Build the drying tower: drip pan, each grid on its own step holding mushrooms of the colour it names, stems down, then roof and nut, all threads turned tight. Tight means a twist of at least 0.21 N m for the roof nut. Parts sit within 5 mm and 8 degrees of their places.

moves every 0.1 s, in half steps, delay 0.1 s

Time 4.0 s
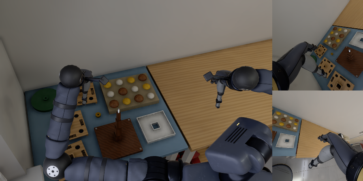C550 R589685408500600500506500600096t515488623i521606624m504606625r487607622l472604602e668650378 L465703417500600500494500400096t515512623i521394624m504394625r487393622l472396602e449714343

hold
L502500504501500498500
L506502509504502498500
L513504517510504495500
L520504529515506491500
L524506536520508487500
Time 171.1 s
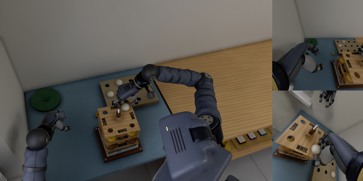C550 R504745433500600500403500478035t516513610i515580611m506544568r490542560l478540555e596729462 L444732397547581535560500420040t515481624i524426626m506426625r490460566l479461560e436740293

R500458504500498500500m500499505r500500503l500500503
R494466513m500499504
R489490529r500500502l500500502
R482518543500498500500
R476544558500496500500r500499501
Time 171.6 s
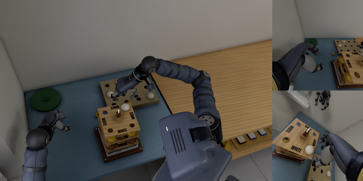C550 R502740438500600500403500476035t515513611i515581612m506543574r490542564l478540558e594728462 L444732397547581535560500420040t515481624i524426626m506426625r490460566l479461560e436740293

R473558566r500499501
R473564570500496500500r500499501l501499501
R473564570r500499501
R472564567502496501500r500499501
R472564567502496501500
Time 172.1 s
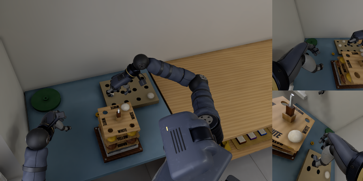C550 R495757457501600499404500472035t515513611i515581612m506543574r490540566l479539560e591735461 L444732397547581535560500420040t515481624i524426626m506426625r490460566l479461560e436740293

R471562569502496501500
R473564570502496501500
R471564569
R472562567502498501500
R475554560502496501500
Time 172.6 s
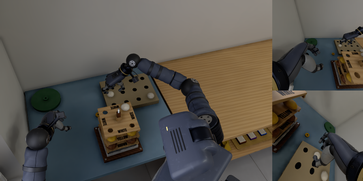C550 R487775477500600499405500469035t515513611i515581612m506543574r490540566l479539560e581740459 L444732397547581535560500420040t515481624i524426626m506426625r490460566l479461560e436740293

R477546552
R484532537502498501500
R492520521
R496508510
Re501492503
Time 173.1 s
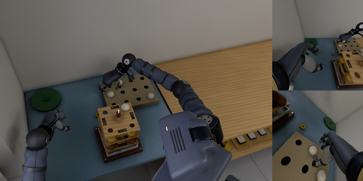C550 R483783485500600499406500467035t515513611i515581612m506543574r490540566l479539560e573742458 L443732397547581535560500420040t515481624i524426626m506426625r490460566l479461560e436740293

hold
hold
R501508498
R500518500
R500528500
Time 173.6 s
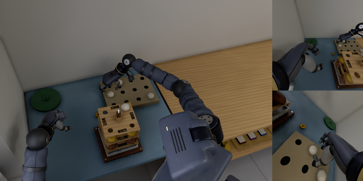C550 R483785485500600500405500467035t515513611i515581612m506543574r490540566l479539560e573742458 L444732397547581535559500420040t515481624i524426626m506426625r490460566l479461560e436740293

R500534500
R500532500
R500524500
R500514500
R501508498t501504496i501496496
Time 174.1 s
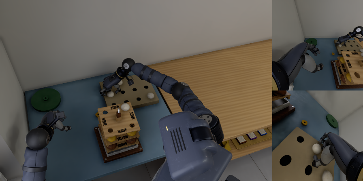C550 R483792486500600500405500467035t515513611i515581612m506543574r490540566l479539560e573744457 L444732397547581535560500420040t515481624i524426626m506426625r490460566l479461560e436740293

R501510498t502512496i502488496
R500512500t502511496i502489497
Rt501509498i501491499
Rt500501499i500498499
Ri501496498m500500499r500500499l500500499
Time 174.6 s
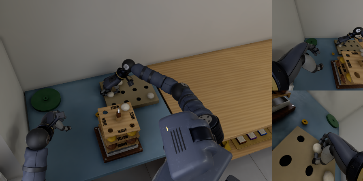C550 R483793486499600500405499467021t517521607i517572608m506543574r490540566l479539560e573745457 L443732397547581535560500420040t515481624i524426626m506426625r490460566l479461560e436740293

Rt500503498i501494497m500500497r500500497l501500497
Rt500505499i501493498m500500497
Rt500506499i501492499m500500497r500500497l501500497
Rt500506499m500500497r500500497l501500497
Rt501507498i501493498m500500497r500500497
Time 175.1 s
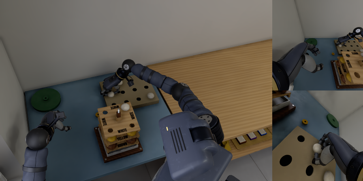C550 R483793485500600500405500467020t516521607i517570607m506543569r490540562l479539556e573745457 L444732397547581535560500420040t515481624i524426626m506426625r490460566l479461560e436740293

R500504500i501493498m500500497r500500497l500500498
hold
R500502500m500500497r500501497l500501498
R500496500
R500488500
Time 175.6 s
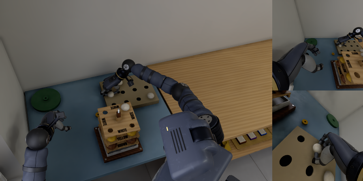C550 R483793485500600500405500467019t517523606i517570608m506544565r491540558l479540552e573745457 L444732397547581535560500420040t515481624i524426626m506426625r490460566l479461560e436740293

R500472500m500501498r499501499l500501499
R501458498t500503499i501494498
R500446496t499501500i500496499m500501500r499502500
R500440488500498500500m500500502l500501500
R500440469500494500500t499502499i501496499r500501501l500500501
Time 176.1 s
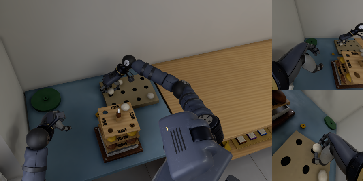C550 R483782484500600500406500467020t517522607i517570608m506545564r490542557l478541552e574741458 L444732397547581535559500420040t515481624i524426626m506426625r490460566l479461560e436740293

R498442450500490500500m500500502
R497442432500486500500
R497442421498484499500
R499442415498482499500r500500501e501484506
R498442412500482500500t500503499i500494498r500499500e499482506
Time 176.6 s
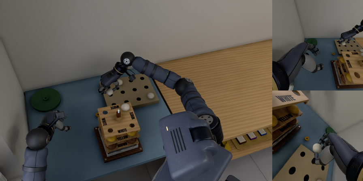C550 R483766466500600500411500455020t517522607i517570608m506545566r490542558l478541553e576738460 L444732397547581535559500420040t515481624i524426626m506426625r490460566l479461560e436740293

R498444412500482500500t500504499m500500499r500500499
R497444414498482499500t500505498i501493497m500500498r500501498l500501499
R497442414498482499500t500506498i501492497
R497442414498482499500t500505499i501493498m500500498l500501499
R497444414498484499500t500502499i500496499
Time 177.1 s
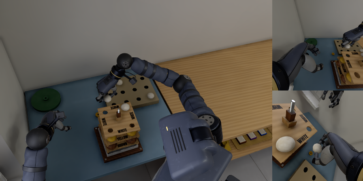C550 R482750442500600500420500440020t516522607i517570608m506545564r490543557l478542551e571734460 L443732397547581535559500420040t515481624i524426626m506426625r490460566l479461560e436740293

R497448418498484499500m500500501l501499501
R499464433500486500500m500500502r500499501
R498480450500490500500
R499496471497494501500m500500501r500499501
R501508487
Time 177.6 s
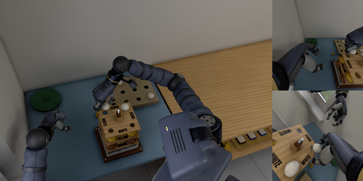C550 R481742425500600500427500432020t517522607i517570608m506545565r490542558l479541552e564732459 L443732397547581535559500420040t515481624i524426626m506426625r490460566l479461560e436740293

R500512496
R500510500500500500500
hold
hold
hold
R498502499
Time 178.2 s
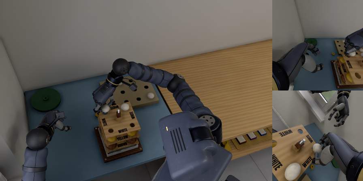C550 R481744425500600500427500432020t517522607i517570608m506545565r490542558l479541552e564733459 L443732397547581535560500420040t515481624i524426626m506426625r490460566l479461560e436740293

R495506497
R495512497
R499518497
R501522498
R500522500
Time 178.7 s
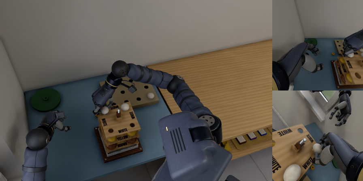C550 R481748424500600500427500432020t517522607i517570608m506545565r490542558l479541552e565735459 L443732397547581535560500420040t515481624i524426626m506426625r490460566l479461560e436740293

R500518500
R498512499
hold
hold
R501500498
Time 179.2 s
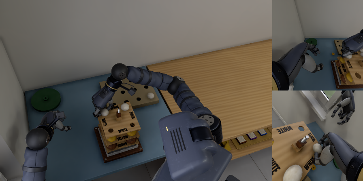C550 R480751424500600500427500432020t517522607i517570608m506545565r490542558l479541552e565736458 L443732397547581535560500420040t515481624i524426626m506426625r490460566l479461560e436740293

hold
Rt500501500i501496499m500500501r500500501l500500501
R500496500i500499500m500500501r500500501l500500501
R500490500t500499500i500501500m500500499r500500499l500500499
R500488500t500498500i500502500m500500499r500500499l500500499
R500490500t499496500i499503500
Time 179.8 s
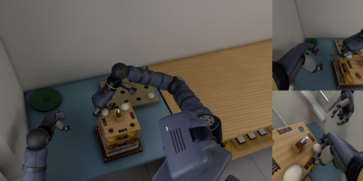C550 R480749424500600500427500432023t517521607i517572608m506545565r490542558l478541552e565736459 L443732397547581535560500420040t515481624i524426626m506426625r490460566l479461560e436740293

R500488500t499496500i500504500
R500482500t498492504i498509504m500499504r500500503l501499503
R500470500t499494504m500500506r500500504l500499503
R502458501i499504502m500500506r500499503e494472506
R509452508m500500505r500500502l500500502
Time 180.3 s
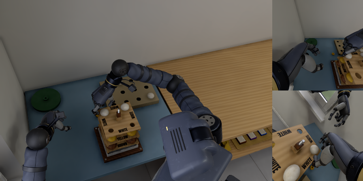C550 R480742424500600500427500432036t515512611i515582612m506544570r490541561l478540555e563732459 L443732397547581535560500420040t515481624i524426626m506426625r490460566l479461560e436740293

R519452519r500500502
R534462536500498500500r500500502l501500502
R552476553m500500501r500500502
R563492565500498500500r500500502l500500502
R568504568500496500500l500500502
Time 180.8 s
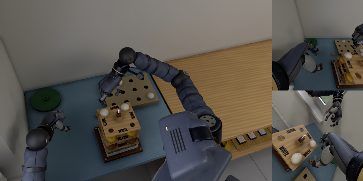C550 R491734435500600500428500431036t515512611i515581612m506544574r490541564l479540558e573728462 L443732397547581535559500420040t515481624i524426626m506426625r490460566l479461560e436740293

R568522568r500499501
R563538565501496498500r500499501
R558552562
R557560559500498500500
R557566559500498500500
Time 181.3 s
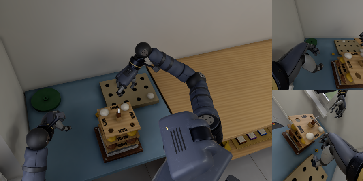C550 R509745453500600500430500429036t515512611i515581612m506544574r490540566l478540559e593731462 L443732397547581535560500420040t515481624i524426626m506426625r490460566l479461560e436740293

R556566558500496500500
R557566556
R557566556501498498500e551494490
R556566558501496498500
R556566558500496500500
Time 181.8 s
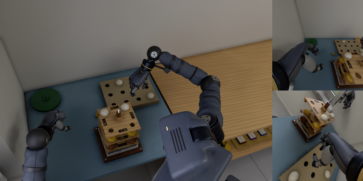C550 R525763469500600500432500426036t515512611i515581612m506544574r490540566l478540559e608731458 L444732397547581535560500420040t515481624i524426626m506426625r490460566l479461560e436740293

R556566558
R554566557500498500500
R551560551501496498500
R544550544
R530534531
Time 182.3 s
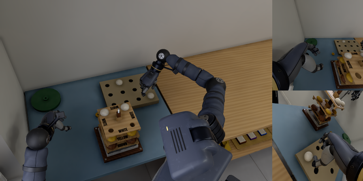C550 R539780484500600500434500425036t515512611i515581612m506544574r490540566l478540559e613733456 L444732397547581535560500420040t515481624i524426626m506426625r490460566l479461560e436740293

R517522518
R507508507
R502502501
hold
hold
R500508500
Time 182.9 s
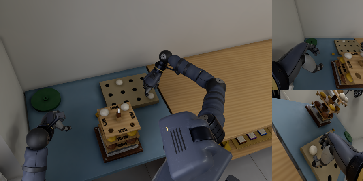C550 R541783486500600500434500425036t515512611i515581612m506544574r490540566l478540559e613733456 L444732397547581535560500420040t515481624i524426626m506426625r490460566l479461560e436740293

R500518500
R500528500
R500534500
R500532500
R498524499
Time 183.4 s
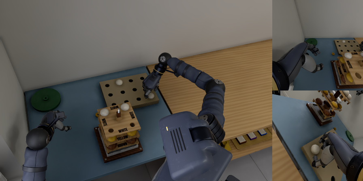C550 R541790486500600500434500425036t515512611i515581612m506544574r490540566l478540559e612736456 L444732397547581535560500420040t515481624i524426626m506426625r490460566l479461560e436740293

R498514499
R500508500t501505496i501496496
R501510498t502512496i502488496
R500512500
Rt501510498i501490499
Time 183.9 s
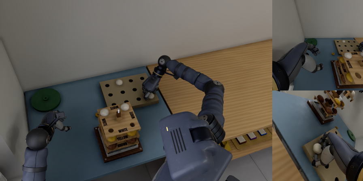C550 R541793486500600500434500425024t516520607i516573608m506544573r490540566l478540559e612737455 L444732397547581535560500420040t515481624i524426626m506426625r490460566l479461560e436740293

R502506501t500503499i500499499
Rt500500499i501497499m500500499r500500499l501500499
Rt500503498i501494498m500500497r500500497l500500497
R502504501500498500500t500504498i501493498m500500497l501500497
Rt500505499i501492499m500500497r500500497
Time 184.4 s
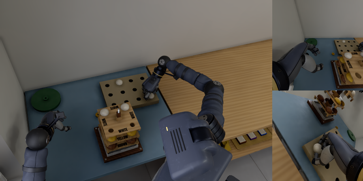C550 R541793486500600500434500425021t517521606i517571607m506544571r490540564l479540557e612737455 L443732397547581535560500420040t515481624i524426626m506426625r490460566l479461560e436740293

Rt500506499i501492499m500500497r500500497l501501498
Rt500507499m500500497l500500498
Rm500500497r500500497l500500498
hold
Rm500500497r500501497l500501498
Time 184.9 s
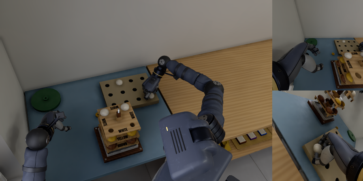C550 R541793486500600500435500424020t516522606i517570607m506544566r491540559l479540554e612737455 L444732397547581535560500420040t515481624i524426626m506426625r490460566l479461560e436740293

R500498500
R500488500
R500472500t501505498i501494498m500501498r499501499l500501498
R501458498t501502499i501496499m500501499
R499448494i500497499m500500501r499502500l500501500e510474504
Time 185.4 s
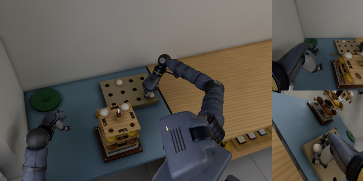C550 R541788486500600500435500424020t517522607i517570608m506545563r490541557l478542551e612735456 L444732397547581535559500420040t515481624i524426626m506426625r490460566l479461560e436740293

R496442488500498500500r500501501l500499501
R491438473500494500500t499501499m500500502l500499502
R485440456498490499500r500500501
R479440440498488499500
R474438428500484500500
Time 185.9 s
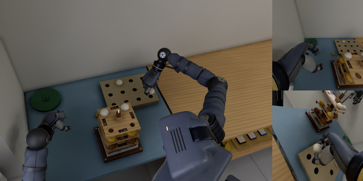C550 R538772477500600500440500420021t517522606i517571608m506545565r490542558l478541553e614730456 L444732397547581535559500420040t515481624i524426626m506426625r490460566l479461560e436740293

R472440419500482500500
R472440419499482502500t500502499i501495498m500500501l501500500
R471440421497484501500
R471440421498484499500
R471440421500482500500t500503499i501494498m500500499r500500499l500500499
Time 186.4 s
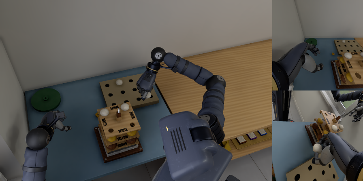C550 R530755455500600500454500411021t517522606i517571608m506545566r490542558l479541553e610729458 L444732397547581535560500420040t515481624i524426626m506426625r490460566l479461560e436740293

R471440421500482500500t500502500i501496499
R471442418498482499500t500502499i501495498e444498515
R471448418497482501500i500496499l500500501
R470458415499484502500t500502499m500500501r500500501
R471472411498484499500
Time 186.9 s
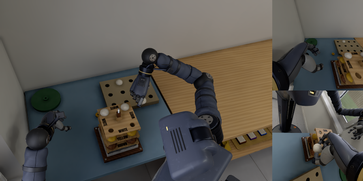C550 R522740432500600501469500405021t517522607i517571608m506545565r490542558l478541553e594730462 L444732397547581535560500420040t515481624i524426626m506426625r490460566l479461560e436740293

R469488410498482499500
R468500412499484502500l501500500
R474508425499488502500
R481514443500490500500i501495498
R490518468i501496498m500500499
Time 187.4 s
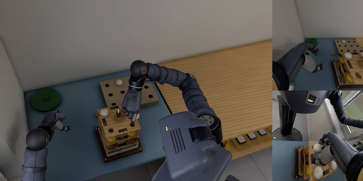C550 R514741411500600501483501402021t517522607i517571608m506545566r490542558l479541553e576733461 L443732397547581535560500420040t515481624i524426626m506426625r490460566l479461560e436740293

R495518485497498501500
R499516494m500499500
R500510500
hold
R500500500
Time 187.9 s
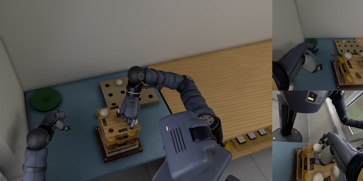C550 R513744409500600500484500401020t517522607i517571607m506544566r490542558l479541553e576735461 L444732397547581535559500420040t515481624i524426626m506426625r490460566l479461560e436740293

hold
hold
R500510500
R501520498502500501500
R501524498
R498522499
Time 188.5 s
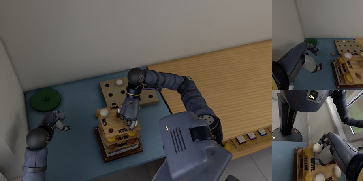C550 R513747409500600500484500401020t517522607i517571607m506544566r490542558l479541553e577737460 L443732397547581535560500420040t515481624i524426626m506426625r490460566l479461560e436740293

R500518500
R501514503
hold
hold
hold
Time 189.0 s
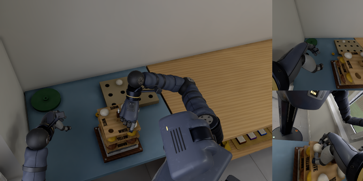C550 R513751409500600500484500401020t517522607i517571607m506544566r490542558l479541553e578738460 L444732397547581535560500420040t515481624i524426626m506426625r490460566l479461560e436740293

R499496497t500501500i500498500
R500492500t501500500i500499500
R500490500t500498500i500501500
R500488500t499497500i500503500
R500486500t498496500i500504500
R500482500t498493503i498508502m500500502r500500502l500500502
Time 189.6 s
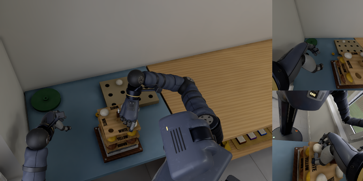C550 R513748409500600500484500401024t517519607i517573608m506544566r490542558l479541553e577737460 L444732397547581535560500420040t515481624i524426626m506426625r490460566l479461560e436740293

R500470500t499494504i498507504m500500505r500498503l500499504
R499456502m500500506r500498504
R498450511500504500500m500500505r500499504l501498503
R497452524501510498500m500500503r500500504l501499503
R491466549500520500500m500500502r500500502l500500502
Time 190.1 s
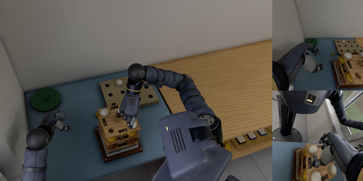C550 R513738411500600500481500402035t515513611i515581612m506544572r490540564l479539558e574731461 L443732397547581535560500420040t515481624i524426626m506426625r490460566l479461560e436740293

R488480568500526500500r500500502e532478508
R486488583500532500500m500500501
R483496591500536500500
R482506590500538500500
R483516588500538500500
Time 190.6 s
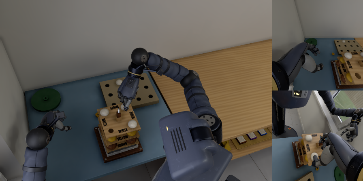C550 R509734431500600500454500411035t515513611i515581612m506543574r490540566l478539559e583728463 L444732397547581535560500420040t515481624i524426626m506426625r490460566l479461560e436740293

R483530584502538501500
R485542580502538501500
R485550578502538501500
R485552578502536501500
R486554576500536500500
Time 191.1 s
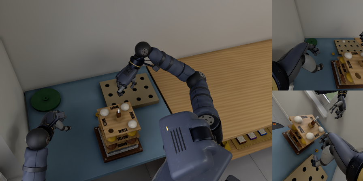C550 R505744454500600500426500433035t515513611i515581612m506543574r490540566l478539559e591730462 L444732397547581535560500420040t515481624i524426626m506426625r490460566l479461560e436740293

R486556576500538500500
R486556576502538501500
R484556575502538501500
R483556577502538501500
R483556577502538501500
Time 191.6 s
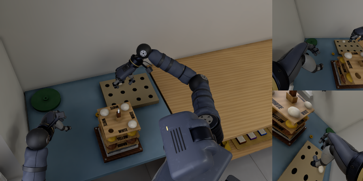C550 R501759476500600499407500464035t515513611i515581612m506543574r490540566l478539559e592734461 L444732397547581535560500420040t515481624i524426626m506426625r490460566l479461560e436740293

R484556575503538499500
R484554575502538501500e487508499
R484554575502536501500
R484552575502536501500
R484548568502534501500
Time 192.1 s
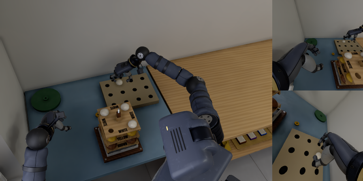C550 R497775497500600499400500498035t515513611i515581612m506543574r490540566l478539559e587737460 L444732397547581535560500420040t515481624i524426626m506426625r490460566l479461560e436740293

R486542557502530501500
R490530539502520501500
R493516522502512501500
R496506510
hold
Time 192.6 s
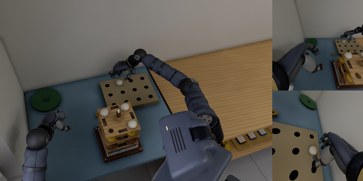C550 R495783509500600500402500519035t515513611i515581612m506543574r490540566l478539559e582739460 L443732397547581535560500420040t515481624i524426626m506426625r490460566l479461560e436740293

hold
R498498499500500500500
R498500499
R498508499
R500518500
R500528500
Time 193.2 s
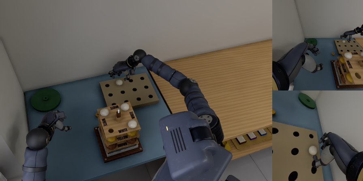C550 R495785509500600500402500519035t515513611i515581612m506543574r490540566l478539559e582740459 L443732397547581535560500420040t515481624i524426626m506426625r490460566l479461560e436740293

R500534500
R500532500
R500524500
R501514498
R501508498t501504496i501496496
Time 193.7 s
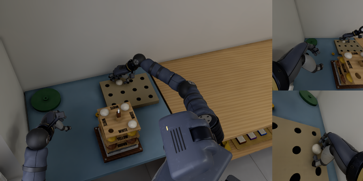C550 R494792509500600500402500519035t515513611i515581612m506543574r490540566l478539559e581743458 L444732397547581535560500420040t515481624i524426626m506426625r490460566l479461560e436740293

R500510500t502512496i502488496
R500512500
Rt501510499i501491499
Rt499498499i500499499
Rt500501498i501496498m500500499r500500498l501500499
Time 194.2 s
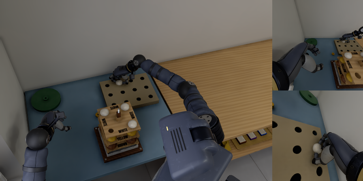C550 R495793509500600500402499519022t516521607i517572608m506544574r490540566l478539559e581743458 L444732397547581535559500420040t515481624i524426626m506426625r490460566l479461560e436740293

R500506500t500504498i501494497m500500497r500500497l501500497
Rt501506499i501494498m500500497r500500497
Ri501493499m500500497r500500497l501500497
Rt501506499m500500497r500500497
Rt501507499i501493499m500500497r500500497l500500498
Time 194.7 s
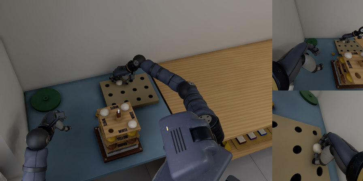C550 R494793509500600500402500519020t517521606i517570607m506544569r490540562l479539555e581743458 L444732397547581535560500420040t515481624i524426626m506426625r490460566l479461560e436740293

Ri501493498m500500497r500500497l500500498
hold
Rm500500497r500501497l500501498
R501496498
R500488500
R500472500t500506498m500501498r499501499l500501499
